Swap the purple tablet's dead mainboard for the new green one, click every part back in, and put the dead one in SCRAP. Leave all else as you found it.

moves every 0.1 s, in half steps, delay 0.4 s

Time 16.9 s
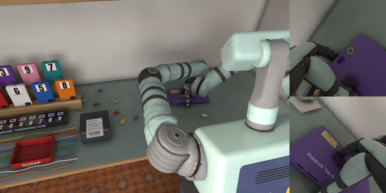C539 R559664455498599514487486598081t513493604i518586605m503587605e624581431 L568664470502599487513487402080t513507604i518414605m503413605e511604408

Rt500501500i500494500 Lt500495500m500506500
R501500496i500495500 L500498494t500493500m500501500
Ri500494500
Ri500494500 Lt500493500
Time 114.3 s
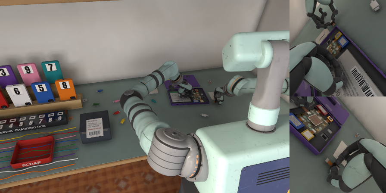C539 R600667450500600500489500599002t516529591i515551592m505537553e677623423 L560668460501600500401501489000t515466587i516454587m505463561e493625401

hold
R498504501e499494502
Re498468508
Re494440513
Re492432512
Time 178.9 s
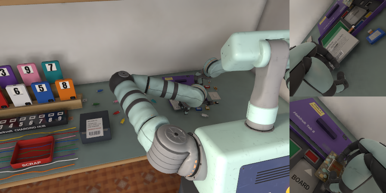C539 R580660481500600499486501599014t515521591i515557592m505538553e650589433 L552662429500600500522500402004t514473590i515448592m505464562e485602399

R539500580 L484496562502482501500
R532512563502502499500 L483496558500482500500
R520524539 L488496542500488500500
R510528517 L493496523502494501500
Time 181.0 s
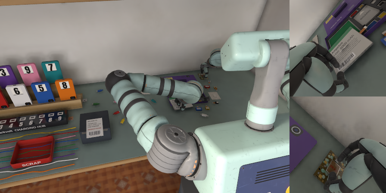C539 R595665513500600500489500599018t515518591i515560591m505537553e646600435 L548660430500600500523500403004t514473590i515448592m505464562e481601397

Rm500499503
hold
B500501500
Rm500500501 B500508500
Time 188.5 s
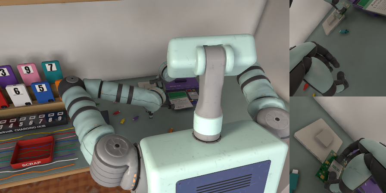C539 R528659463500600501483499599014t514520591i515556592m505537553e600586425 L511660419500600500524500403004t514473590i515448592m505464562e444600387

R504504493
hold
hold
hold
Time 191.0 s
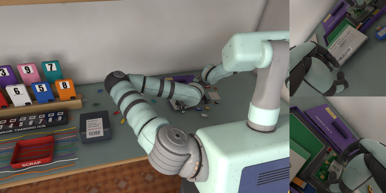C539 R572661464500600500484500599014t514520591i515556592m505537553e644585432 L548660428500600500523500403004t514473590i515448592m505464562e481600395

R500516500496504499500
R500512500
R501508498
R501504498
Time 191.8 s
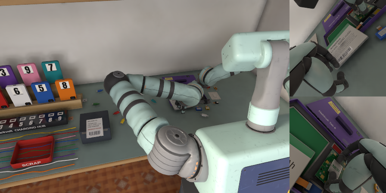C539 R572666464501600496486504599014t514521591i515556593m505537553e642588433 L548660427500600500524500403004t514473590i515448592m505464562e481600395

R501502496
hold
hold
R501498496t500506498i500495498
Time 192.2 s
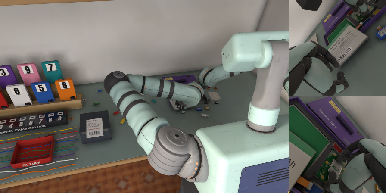C539 R572667464501600496486504599014t514520592i515556592m505537553e642588433 L548660427500600500523500403004t514473590i515448592m505464562e481600395

R501496496t500501500i500499500
R501494498t500499500i500501500
R501490498t500498500i500502500
R501480498t500497500i500503500
R502474499500498500500t500499499i500503500m500499504
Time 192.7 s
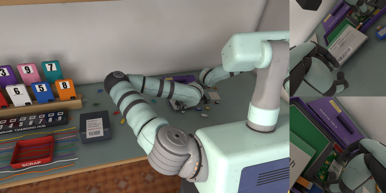C539 R572667464501600496486504599014t514520592i515556592m505537553e642588433 L548660428500600500524500403004t514473590i515448592m505464562e481601395

R510478503500488500500m500500505
R516484509501478502500i499501500m500500506 L502498501
R523492513501470502500t499501500m500500505 L501498517500496500500
R529496515500466500500t500501500m500500504 L500498535500490500500
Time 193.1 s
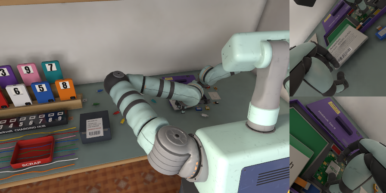C539 R572664464501600496486504599017t514518592i515558592m505537553e643586432 L548660427500600500524500403004t514473590i515448592m505464562e481600395

R530498517500464500500m500500503 L501498554500486500500
R529498517501462502500m500500502 L503496563502484501500
R529498517501462502500 L502496559502486501500
R531496515500464500500 L500498544502490501500
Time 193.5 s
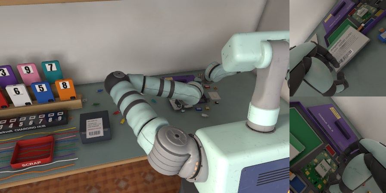C539 R577662467501600496465504594017t514519591i514559592m505537560e652588431 L548661432500600499527499404004t514473590i515448592m505464562e482601396

R529496515500464500500e526502491 L500498523502494499500
R529496515502462501500e523506492
R527496516502462501500 L499496498
R529498517500462500500
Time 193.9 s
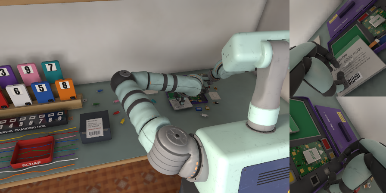C539 R583662471501600497441503580016t514519591i514559592m505537562e662590429 L548661444500600499537499407004t514473590i515448592m505464562e487602399

R529496517502462501500
R529496515501462502500
R529498515500462500500
R529498515502462501500
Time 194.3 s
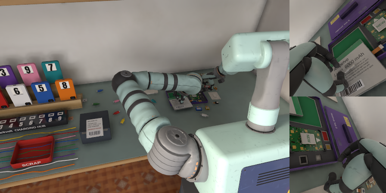C539 R591662476501600498418502558016t514519591i514559592m505537562e668592427 L548661445500600500538500407004t514473590i515448592m505464562e487602399

R527498514502462501500
R527496516502462501500
R527496516500462500500
R527498514500462500500
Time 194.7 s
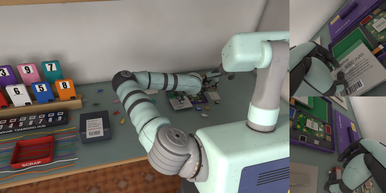C539 R596662480501600499407501536016t514519591i514559592m505537562e671599426 L548661445500600500538500407004t514473590i515448592m505464562e487602399

R525496513502464501500
R523498513502468501500
R516504509502478501500
R508512502500488500500
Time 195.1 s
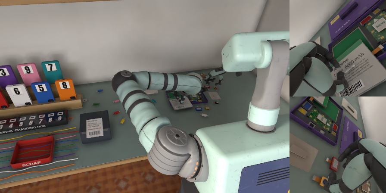C539 R603662484500600499400500508016t514519591i514559592m505537562e670606428 L548661445500600500538500407004t514473590i515448592m505464562e487602399

R504508499
hold
hold
hold
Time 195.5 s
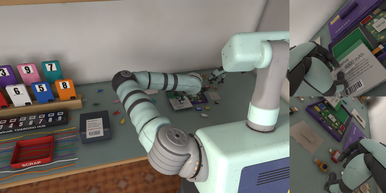C539 R606664486499600500400499490016t514519591i514559592m505537562e667610429 L548661445500600500538500407004t514473590i515448592m505464562e487602399

hold
R499496498 L508502502
L517508505
L517514505499500502500
L512516503
L506512500
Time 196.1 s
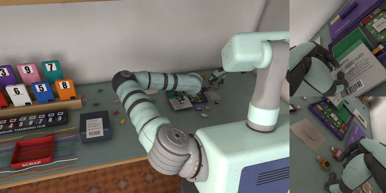C539 R607664486500600500400500490016t514519591i514559592m505537562e667610429 L548661445500600500538500407004t514473590i515448592m505464562e488603400

L501504498
L499500498
hold
hold
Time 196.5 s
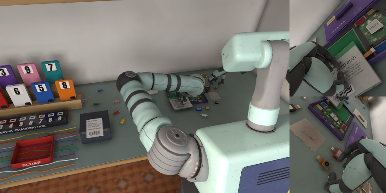C539 R607664486500600500400500490016t514519591i514559592m505537562e667610429 L552664447499600500538500407004t514473590i515448592m505464562e491605401

Lt500497500i500502500
Lt500495500i500504500
Lt500495500
Li500504501
Lt500502500i500504501
Li500504500
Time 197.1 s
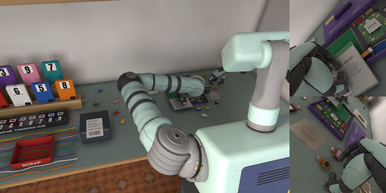C539 R607664486500600500400500490016t514519591i514559592m505537562e667610429 L552665447500600500538500407002t514471590i515449591m505464562e491605401

Li500505500
Lt500498499i500501499
Lt501494498i501503498m500500498
Lt501491497i501505497m500500497
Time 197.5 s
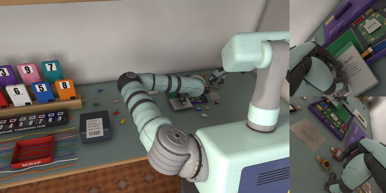C539 R607664486500600500400500490016t514519591i514559592m505537562e667610429 L552665447500600500538500407000t514469590i516454592m505464562e491605401

Lt500496499i500502499
Lm500500497
Lt501497499
Lm500500498
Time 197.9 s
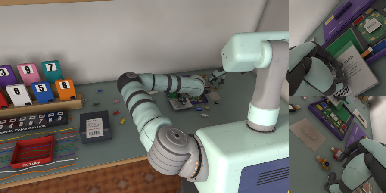C539 R607664486500600500400500490016t514519591i514559592m505537562e667610429 L552665447500600500538500407000t515468590i516456591m505464561e491605401

hold
Lm500499498
L499494498
L498490499
L498486506t501496498i501504498m500500499
L499482512501504498500t500495498i501505498
L498488522501506498500i501505497m500500499
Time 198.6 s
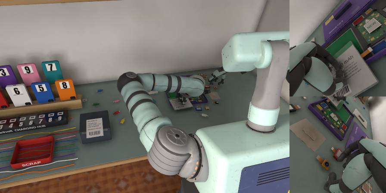C539 R607664486500600500400500490016t514519591i514559592m505537562e667610429 L552665447500600500538500407000t514468590i516456591m505463557e491605401

L497494532500508500500t501493497i501506497m500500498
L497496539500510500500i501507496
L499498539501510498500
L499500533502508499500m500499499
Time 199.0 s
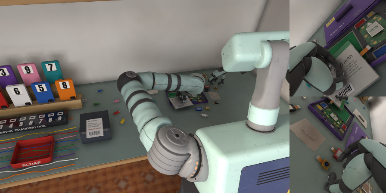C539 R607664486500600500400500490016t514519591i514559592m505537562e667610429 L552662449500600500536500407000t515468590i516456591m506463555e491605401

L497500524502506501500
L499498512
hold
L499496498
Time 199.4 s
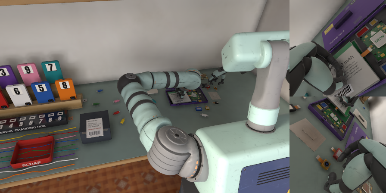C539 R607664486500600500400500490016t514519591i514559592m505537562e667610429 L551663458500600499529499404000t515468591i516456592m506463554e492608402

hold
hold
L499498498499502498500
L499498498497504497500
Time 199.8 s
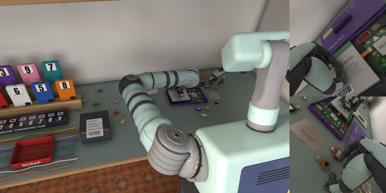C539 R607664486500600500400500490016t514519591i514559592m505537562e667610429 L551663461500600500528500404000t515468591i516456592m506462553e492608402

L499500498494506498500
L498500499492506498500
L500500500492506498500
L499500498492504498500
L499504496
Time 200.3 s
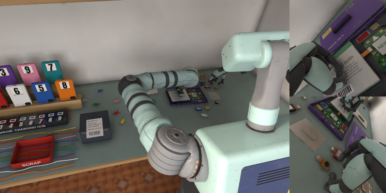C539 R607664486500600500400500490016t514519591i514559592m505537562e667610429 L551663461501600498526498403000t515468591i516456592m506462553e492609402

L499506498
L499504498
L499502498
L499502498
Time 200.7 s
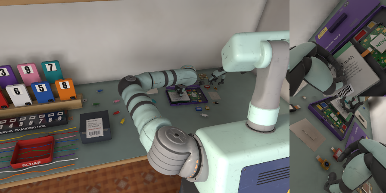C539 R607664486500600500400500490016t514519591i514559592m505537562e667610429 L551664461503600492522492403000t515468591i516456592m506462553e492610402

L499504498
L499508498
L499512498
L499516498
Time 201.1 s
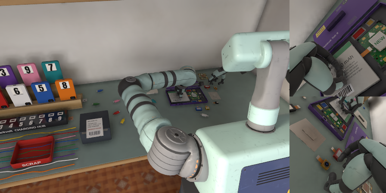C539 R607664486500600500400500490016t514519591i514559592m505537562e667610429 L551666461503600492522492403000t515468591i516456592m506462553e492610402

L499518498
hold
hold
R499502489t500503500i500497500 L499512498t501494498i501504498
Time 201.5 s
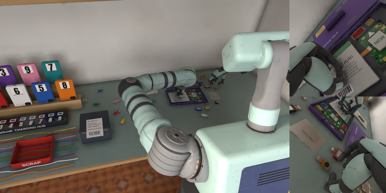C539 R607664486500600500400500490016t514519591i514559592m505537562e666610429 L551667461503600493522492403000t515468590i516456591m506462553e492611402

R499506481501500498500t501505500i501495500 L499506498t500498500i500501500
R501510482t500505500 L499502498t500501500i500499500
R499512487500502500500i500497500 L499500498i500498500
R498508491 L499496496t500503500i500497500
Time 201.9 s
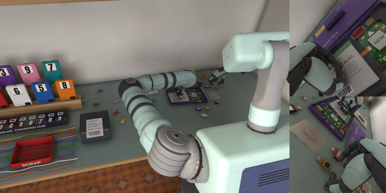C539 R606664486500600500400500490016t514519591i514559592m505537562e667610429 L551667461503600493522492403000t515469590i516457590m506462553e492611402

R500502494t500499499 L499492496t500503501i499496501
R499498496t500500498i501496498m500500499 Lt500507501i499491501m500500501
Rt500499500i500499500m500500501 L499494498t499511501i498487501m500501504
Rt500501500i500498500m499500500 Lt499511501i498487501m500502506
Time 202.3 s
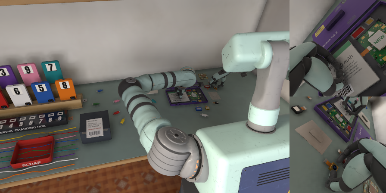C539 R607668483500600500400500491009t514524591i515554592m505537562e670611428 L551667461503600492522492403000t515469589i516456590m506462553e492611402

Rt501504499i501496499m500500499 Lt499507500m500501506
Rt500501500i500501500m500500501 Lm500500505
Rm500500501 Li500498500
Rm500500501 Li500498500m500500502
